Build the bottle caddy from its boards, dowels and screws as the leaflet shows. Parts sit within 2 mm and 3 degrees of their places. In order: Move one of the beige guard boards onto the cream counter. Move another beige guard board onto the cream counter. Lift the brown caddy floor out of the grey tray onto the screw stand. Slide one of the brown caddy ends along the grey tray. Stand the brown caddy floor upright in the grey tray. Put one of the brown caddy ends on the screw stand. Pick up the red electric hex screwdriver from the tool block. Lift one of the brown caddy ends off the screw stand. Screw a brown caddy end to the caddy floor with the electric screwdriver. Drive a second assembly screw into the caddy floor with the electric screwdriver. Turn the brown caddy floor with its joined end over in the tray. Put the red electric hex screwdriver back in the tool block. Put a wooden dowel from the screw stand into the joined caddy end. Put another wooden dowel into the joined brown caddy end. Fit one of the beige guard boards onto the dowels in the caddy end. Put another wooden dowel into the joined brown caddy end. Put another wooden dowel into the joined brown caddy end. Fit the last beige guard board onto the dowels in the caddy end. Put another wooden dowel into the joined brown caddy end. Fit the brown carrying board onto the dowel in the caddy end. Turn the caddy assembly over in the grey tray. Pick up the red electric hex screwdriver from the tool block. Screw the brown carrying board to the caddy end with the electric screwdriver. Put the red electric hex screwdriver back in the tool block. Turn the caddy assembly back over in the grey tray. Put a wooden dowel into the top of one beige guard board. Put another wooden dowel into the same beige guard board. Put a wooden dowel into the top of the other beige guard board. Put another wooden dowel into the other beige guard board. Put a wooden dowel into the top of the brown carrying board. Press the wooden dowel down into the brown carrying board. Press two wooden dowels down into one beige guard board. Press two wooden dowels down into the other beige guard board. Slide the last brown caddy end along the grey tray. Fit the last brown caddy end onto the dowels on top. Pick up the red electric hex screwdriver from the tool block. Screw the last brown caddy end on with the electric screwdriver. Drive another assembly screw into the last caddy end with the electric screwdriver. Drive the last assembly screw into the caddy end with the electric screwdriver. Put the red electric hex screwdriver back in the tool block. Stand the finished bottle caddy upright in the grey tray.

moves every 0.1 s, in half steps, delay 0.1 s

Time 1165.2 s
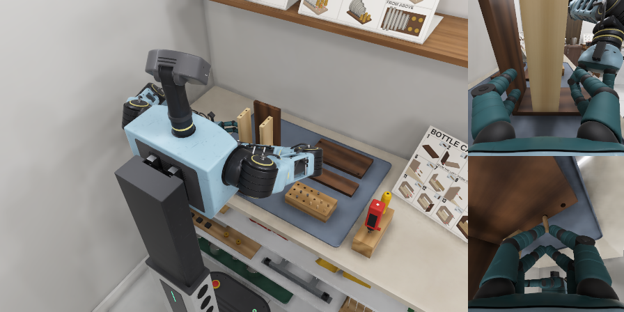C545 R478808543488587549403500475003t518492631i519511632m481505630r481493630e545736475 L482790568582498442442502418086t519551631i519448631m481449631r481551631e405730565

R508500498502500520500
R510502498502500524500
R510504496502500522500
R506508496502500514500
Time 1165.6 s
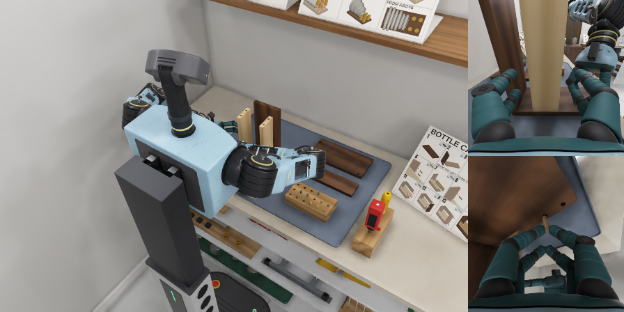C545 R478808543481585549403492475003t518492631i519511632m481505630r481493630e547736473 L482790568582498442442502418086t519551631i519448631m481449631r481551631e405730565

R502512496
hold
Ri501490496m500495498r500505498
Rt500506498i501489496m500494497r500506498
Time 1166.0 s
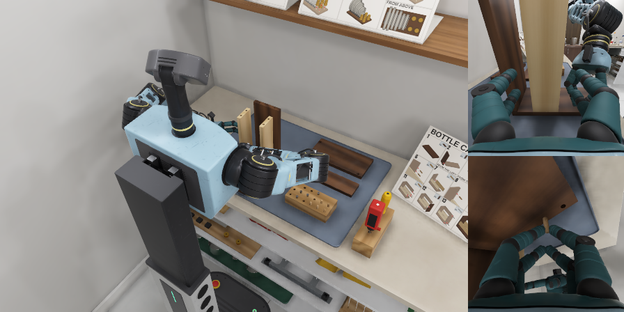C545 R479809543475583550404486475003t518492631i519511632m481505630r481493630e548738470 L482790568582498442442502418086t519551631i519448631m481449631r481551631e405730565

Ri501488495m500492497r500508497
Rt500508497i501486494m500491496r500509496
Ri501485493m500490495r500510495
R500498498t501509496i501484493m500489494
Ri501485493r500510495
Ri501485493
Ri501485493m500490495
R500500496t500507497i501486494m500491496r500509496
Rt500503498i500494497m500496498r500504498
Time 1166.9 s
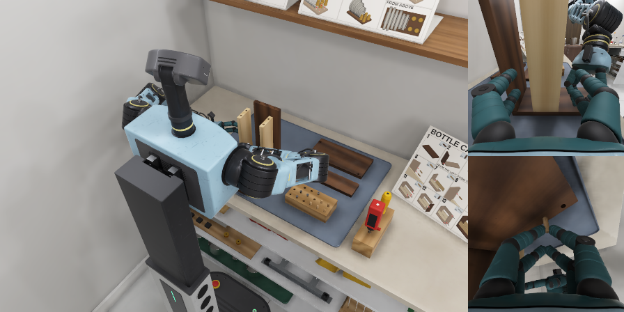C545 R479809543475583550404486475003t519492631i519511631m481505630r481493630e548737470 L482790568582498442442502418086t519551631i519448631m481449631r481551631e405730565

Rt500499500i500501500m500501500r500499500
Rt500498500i500503500m500503500r500497500
Rt500496500i500505500m500505500r500495500
Rt500492500i500506500m500508500r500494500
